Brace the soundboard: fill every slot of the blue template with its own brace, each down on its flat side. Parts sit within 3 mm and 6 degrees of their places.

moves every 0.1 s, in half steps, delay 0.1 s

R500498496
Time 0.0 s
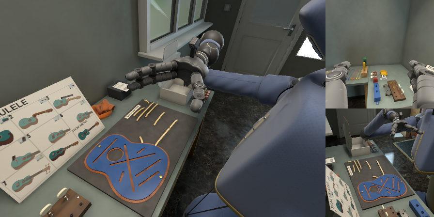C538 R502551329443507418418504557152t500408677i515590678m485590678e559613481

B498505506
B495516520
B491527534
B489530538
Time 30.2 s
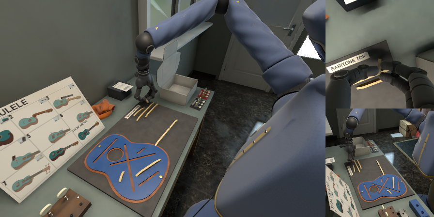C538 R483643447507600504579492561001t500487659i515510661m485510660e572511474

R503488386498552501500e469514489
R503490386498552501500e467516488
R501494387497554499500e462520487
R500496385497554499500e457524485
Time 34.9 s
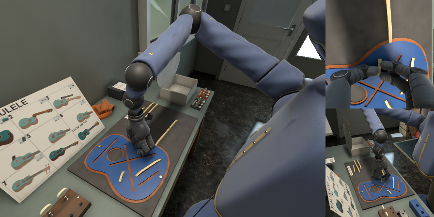C538 R484650362509599491573487433001t500487659i515510660m485510661e535531454

hold
hold
hold
R501502497
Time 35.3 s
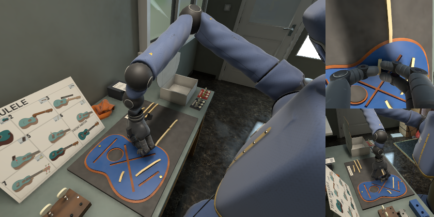C538 R484650362509599491573487433001t500487658i515510660m485510661e534531454

R501504497
hold
hold
hold
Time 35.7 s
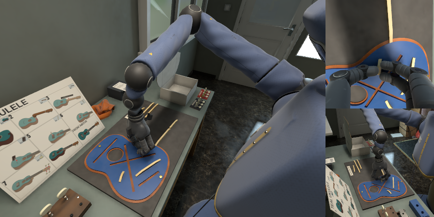C538 R484650362509599491573487433001t500486659i515510660m485510661e534531454

hold
hold
R503500497t500502499i500499499m500498499
Rt500501500i500499500m500499500
Rt500498500i500502500m500502500
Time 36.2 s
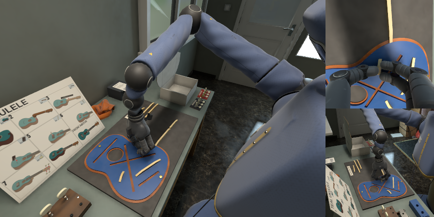C538 R484650362509599491573487433001t500486659i515510660m485510661e535531454

Rt500497500i500503500m500503500
Rt500495500i500505500m500505500
Rt500492501i500508500m500508500
Rt500496500
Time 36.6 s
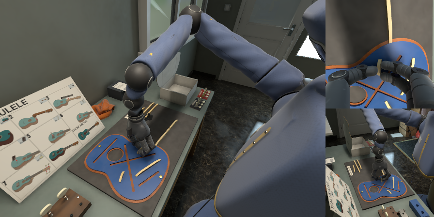C538 R484650362509599491573487433007t500483659i515513660m485513661e534531455

hold
hold
R499502498508500510500t500501500i500499500m500500499
R497506499515502515500i500499500
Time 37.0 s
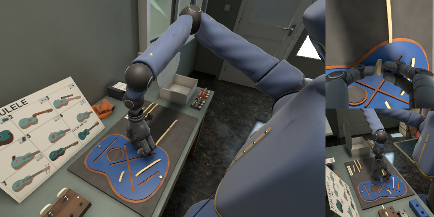C538 R484650362509599491573487433018t500479659i515519660m485519661e534531455

R498504496514502512500
R500502496
R501502497
hold
